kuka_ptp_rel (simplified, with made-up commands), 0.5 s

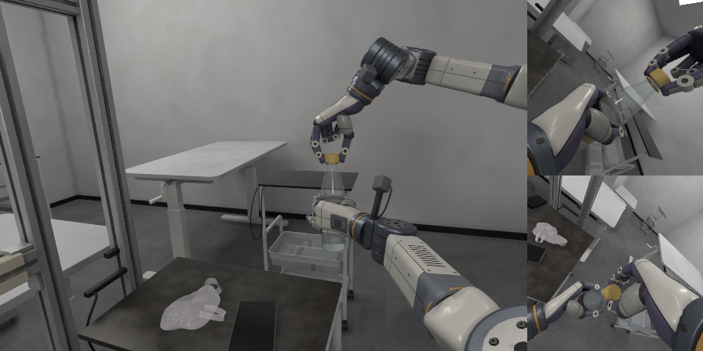R joints 108 29 -95 111 70 -85 87, 536 -48 936, 0 1 -100, 100 -6 0, 24, tips 13 26 124, 24 64 126, 6 64 125, -10 40 60, -21 40 54. L joints 47 34 -80 108 135 29 7, 539 -73 828, 18 -98 0, -98 -18 0, 20, tips 15 -24 123, 20 -64 124, 4 -55 124, -12 -60 120, -28 -103 103. Torso joints 541. Base. Camera 413 658 1074, 37 -90 -24, -93 -37 -6

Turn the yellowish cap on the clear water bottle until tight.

R: PTP_REL {A1 7.07, A2 -14.16, A3 -10.25, A4 -14.57, A5 17.61, A6 -14.13, A7 36.66}
R: GRIP(8.7)
R: SET_thumb({thumb_x 0.9, thumb_y 0.2, thumb_z -0.3})
R: SET_ring({ring_x -0.9, ring_y 1.6, ring_z -1.2})
R: SET_little({little_x -0.5, little_y 2.2, little_z -3.7})
L: PTP_REL {A1 0.54, A2 0.08, A3 -0.45, A4 0.12, A5 1.01, A6 0.20, A7 -0.52}
L: GRIP(4.9)
